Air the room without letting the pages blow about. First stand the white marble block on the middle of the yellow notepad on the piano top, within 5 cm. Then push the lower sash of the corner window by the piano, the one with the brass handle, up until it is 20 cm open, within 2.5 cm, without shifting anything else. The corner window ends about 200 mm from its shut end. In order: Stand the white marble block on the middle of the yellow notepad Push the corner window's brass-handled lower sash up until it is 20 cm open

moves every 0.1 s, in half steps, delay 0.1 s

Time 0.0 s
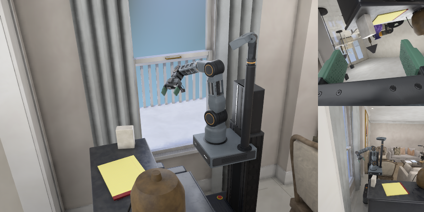C523 R506669695457556429577482439094e576620664

hold
R495500493505494503500
R484500483512486508500
R475500470521476513500
R467502459528466516500
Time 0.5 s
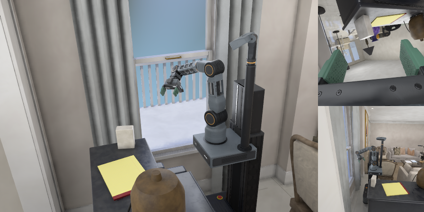C523 R503669691462560430584491446094e576620663

R461502453533462519500
R459502452532462521500
R459502452532462521500
R460502451532460521500
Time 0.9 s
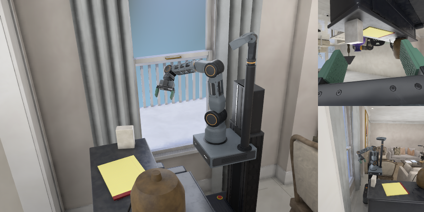C523 R494669681471572437595515473094e575620662

R460502451532460521500
R460502451532462521500
R458502450532462521500
R459502448532462521500
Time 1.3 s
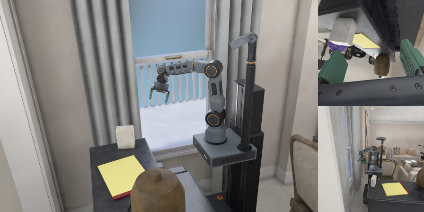C523 R485670669477582448594532508094e574620661

R459502448532462521500
R459502448532462521500
R457502447532460521500
R458502445532460521500
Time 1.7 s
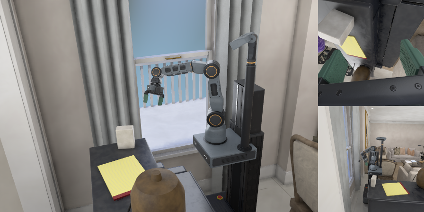C523 R476670658477590463581539544094e571620660

R459502444532462521500
R459502444532462521500
R459504444533462519500
R459504444533462519500
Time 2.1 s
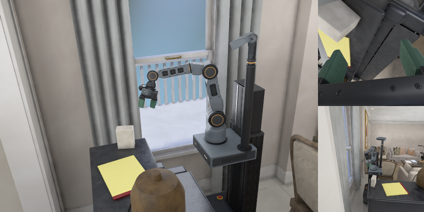C523 R467671645472594479558534574094e566621658

R458504441530460520500
R458504441530460520500
R458506441532462521500
R457508438532462521500
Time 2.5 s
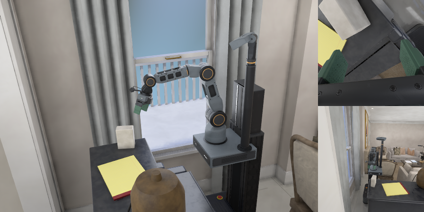C523 R458672632462592492529520594094e560622654

R460510442529464519500
R464512451525468517500
R470512462520476514500
R476516472513484509500
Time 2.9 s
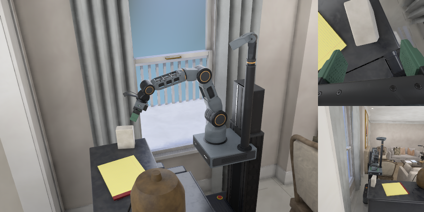C523 R450675621452588500505503600094e554624650

R483512485506490505500
R494506495
hold
hold
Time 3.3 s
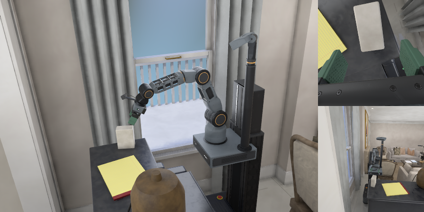C523 R448676619450587500500500600094e552625649

R497502501
R493514501
R484530501
R476544499
R471552499
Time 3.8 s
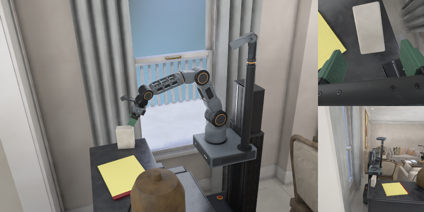C523 R445681619450587500500500600094e549627648

R469556500
R470556501
R473548500
R480536499500500500460
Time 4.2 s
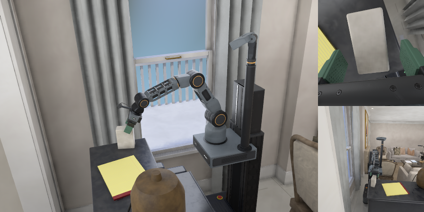C523 R439693619450587500500500600094e541631646

R487524500500500500460
R491516500500500500460
R496510500500500500460
R497504501500500500460
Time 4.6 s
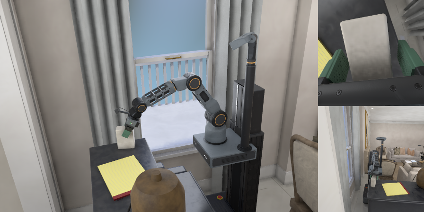C523 R436698619450587500500500600077e538632645

R500500500500500500460
R500498500500500500460
R500498500500500500460
R500500500502500501490
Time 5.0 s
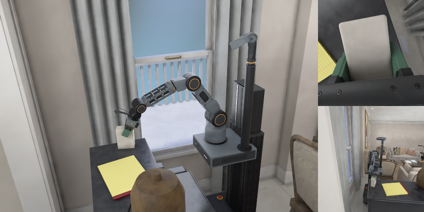C523 R436698619450587500501501600055e538632645

R500500500502500501490
R500500500502500501490
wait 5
R500492500
R500482500
R500470500
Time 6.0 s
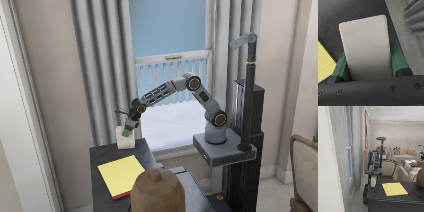C523 R436698619451587500501500600055e538632645

R500460500
R502462501
R506464501
hold
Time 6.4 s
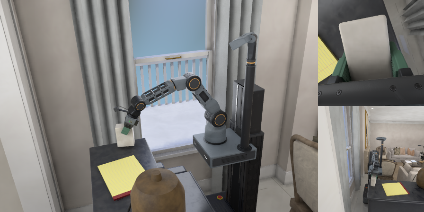C523 R436694619451587500501500600055e539632645

hold
R504480496501498503500
R504468488501496503500
R503458472499492502500
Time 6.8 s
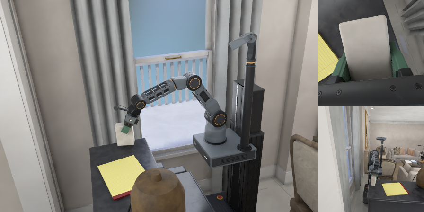C523 R436691618451587500499499600055e540632645

R502456452499486502500
R502460425499480502500
R503462405500474504500
R505466397498472504500
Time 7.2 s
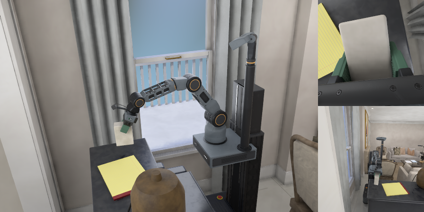C523 R436685603451587493485500599055e538634641

R507472396499472502500
R507478396499472502500
R508482394498470504500
R510486395498472504500
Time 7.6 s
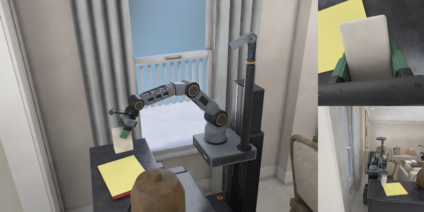C523 R437683579454587482464500593055e533641632

R514488397498472504500
R514494397498472504500
R515500400498474504500
R514508415499478502500
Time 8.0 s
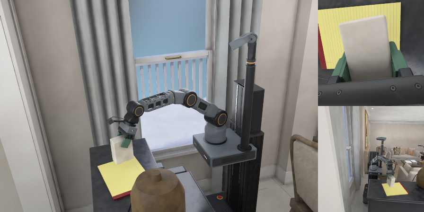C523 R439685557459587473445499584055e528653621

R512510437499482502500
R508508462496488503500
R505506482496494503500
R504496496
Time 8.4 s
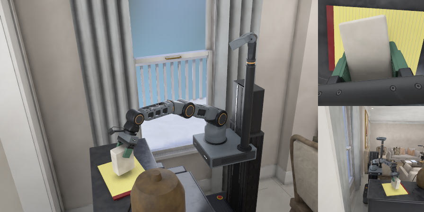C523 R441690546462587469437500578055e525662615

hold
R503482504
hold
R503488504
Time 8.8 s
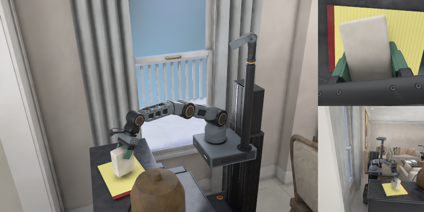C523 R441691546462587469437500578055e525662615

R503500504
R504510504
R504512504
R504508504
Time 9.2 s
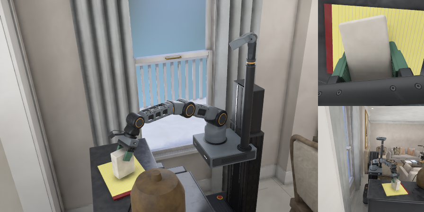C523 R441695546461587469437500578055e526660615

R504502504
R502508501500500500526
hold
hold
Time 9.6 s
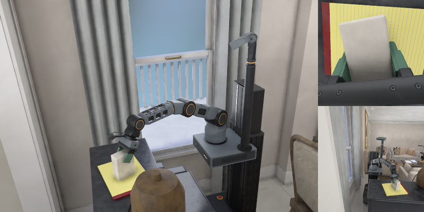C523 R441696546462587468437500578055e526660615

hold
hold
hold
hold
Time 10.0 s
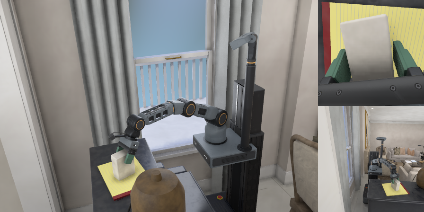C523 R441696546461587469437500578080e526660615

hold
hold
hold
R509480509500500500513
R519458516
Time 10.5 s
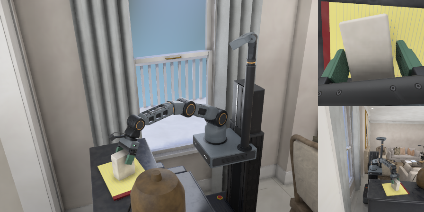C523 R442696547462587469437500578081e527658616

R527436522
R531428527
R531424545503502499500
R527426567506504501500
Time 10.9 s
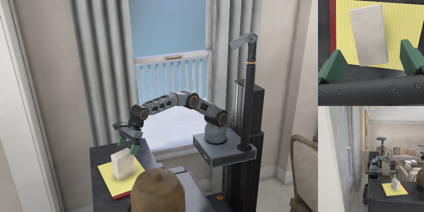C523 R448681553461587469438499578094e533646622

R517438587511504501500
R506450599515506501500
R499458605515508501500
R497464608517508502500
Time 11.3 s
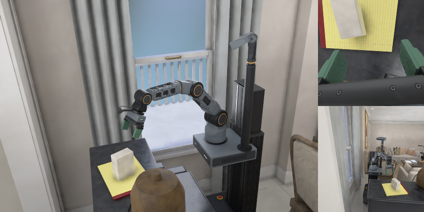C523 R450669574459589479441492580094e540635632

R496466610517508502500
R496468610517510502460
R498470611519510503460
R501472613520508501460
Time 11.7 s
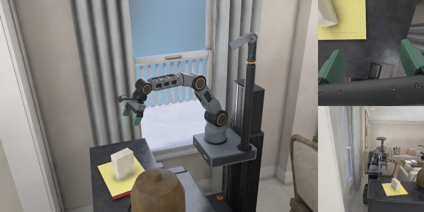C523 R450662597456590493447480582094e546629641

R504474612518508500500
R506474613517510502460
R509474612519510503500
R511474611519510503500
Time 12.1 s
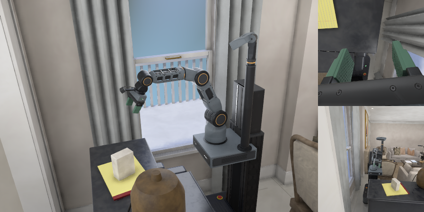C523 R451656622455589507452469582060e552625648

R513476612519510503500
R518476612520510501500
R520476611520510501500
R523478610519510503500
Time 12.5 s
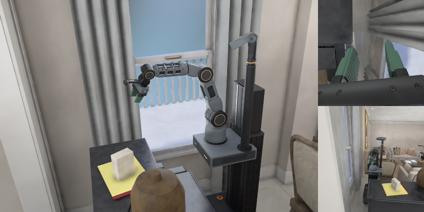C523 R455651646454586522459457581047e559622654

R526478609519510503500
R528476608520510501500
R531476607520510501500
R535478607520510501500
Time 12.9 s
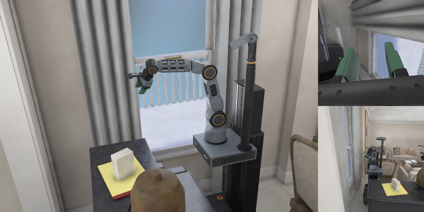C523 R461646669455581537465446577047e567620658

R541478606521510504500
R542478604521510504500
R544478603520510501500
R546478604520510501500
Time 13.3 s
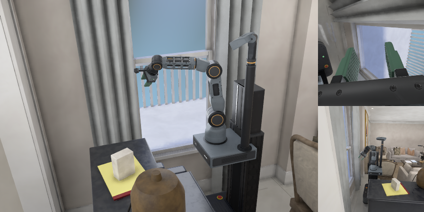C523 R470641692457574551472435570047e575620659

R550476601521510504500
R553476599521510504500
R557478596521510502500
R560478595521512502500
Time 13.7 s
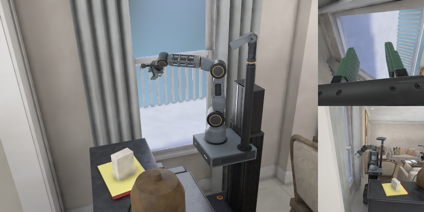C523 R482636713459565565478424562047e583620658

R562478594521512502500
R565478593521510502500
R567478590521510502500
R569478589521512502500
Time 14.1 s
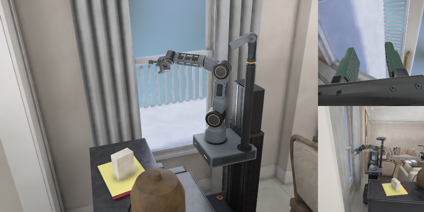C523 R496632733464553577484415551047e588620654

R573478586523512503500
R574478584523512503500
R575478583523512503500
R575480583523512503500
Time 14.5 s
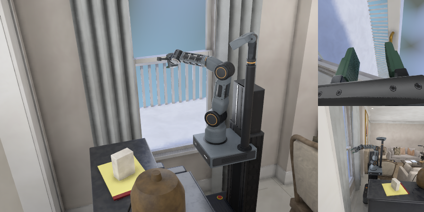C523 R512627751470539587489408537047e589620650

R568482574519510503500
R556486562517510502500
R537492550513508502500
R520500539508504502500
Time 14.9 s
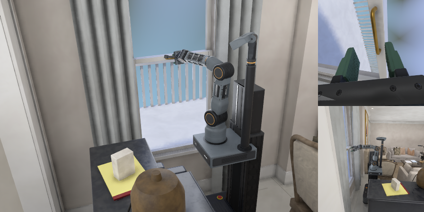C523 R524624764475527593493404527047e586620650

R509500522
hold
R500498500
hold
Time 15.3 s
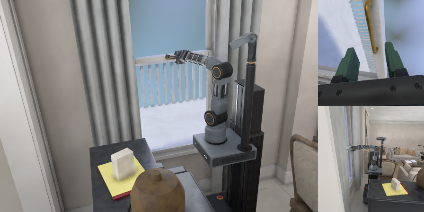C523 R526624767476526594494403525047e585620650

hold
hold
R495504520500500500483
R489510539
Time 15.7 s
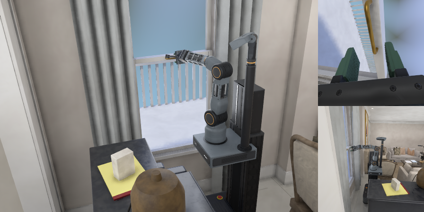C523 R525624769476526594494403525047e584620652

R486516555
R486514558
R488512550
R489510539
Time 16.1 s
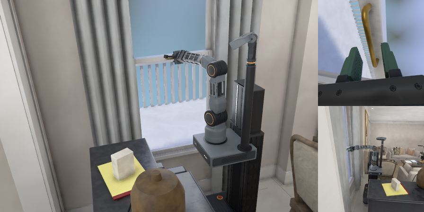C523 R522628781476526593494403525030e578619661

R492506529
R496504521
R499502511
R499500502
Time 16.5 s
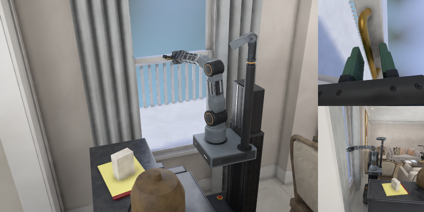C523 R521629785476526594494403525030e576620665

hold
R498500499500500500470
R500500500
hold
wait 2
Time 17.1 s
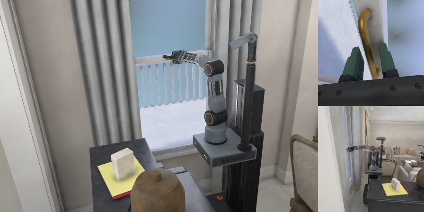C523 R521629785476526594494403525028e576620665

hold
hold
hold
hold
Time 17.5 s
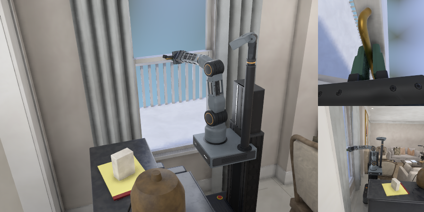C523 R521629785476526594495403525010e576620665

hold
R500486500504500497500
R500470500505500498500
R500444500510500498500
R499418502513500500500
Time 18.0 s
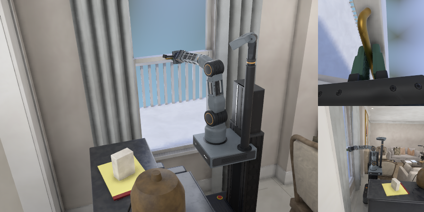C523 R521626785476525594495403524010e576620665

R499398502515498501500
R497390501518498500500
R497386501521498502500
R497386501521498502500
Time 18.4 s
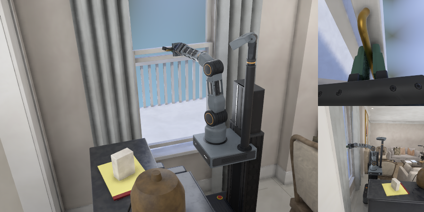C523 R521607785477516596497401516010e575620666

R496386503520496501500
R496388503520496501500
R498400504518498500500
R498414504516498499500
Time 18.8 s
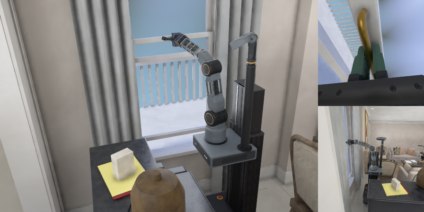C523 R521587785477506597500400507010e572621671

R496434503513496500500
R496448503512496499500
R496468503
hold
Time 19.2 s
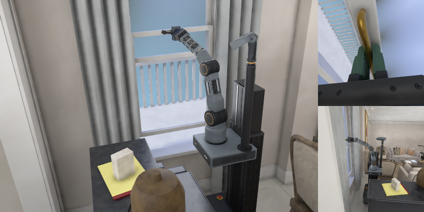C523 R521578785476502597501400502010e570621674

hold
R499500502500500500500
hold
hold
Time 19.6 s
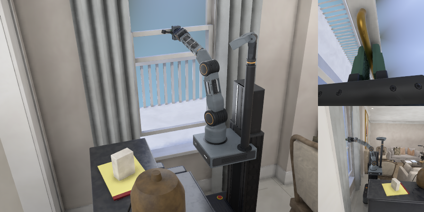C523 R521578785476502597501400502010e570621674

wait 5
R499500502500500500515
hold
hold
hold
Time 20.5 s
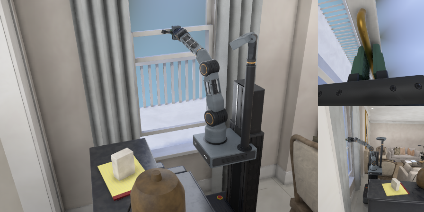C523 R521578785476502597501400502019e570622674

R501500498500500500514
R502496487504498497500
R505490473504498496540
R511490452503500499540
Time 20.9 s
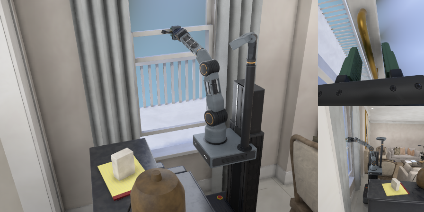C523 R521578784475500597500400501042e572621671

R517496430500500500540
R522500417500500500538
R523500415
R517500426
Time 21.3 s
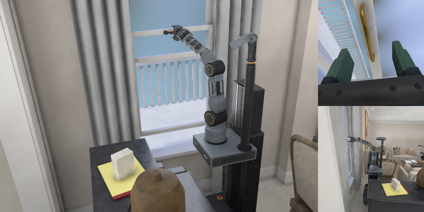C523 R525577768476499597500400499078e581619657

R514500442
R509500464
hold
hold
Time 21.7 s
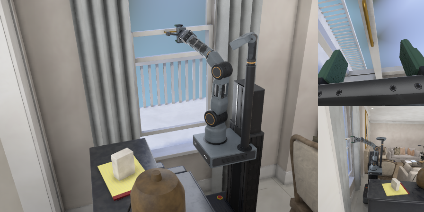C523 R528577757476500597500400500093e585620651

hold
hold
hold
hold
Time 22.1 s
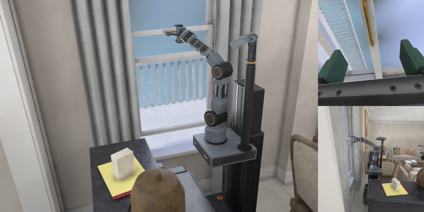C523 R528577757476500597500400500093e585620651

hold
hold
hold
hold
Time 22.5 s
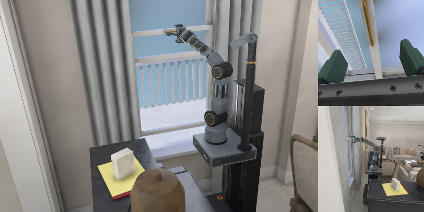C523 R528577758476500597500400500093e585620651

hold
hold
hold
hold
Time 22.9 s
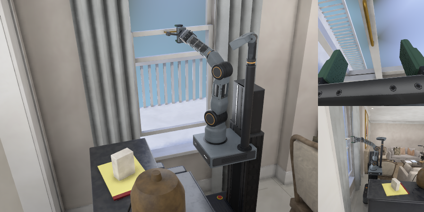C523 R528577758476500597500400500093e585620651

done
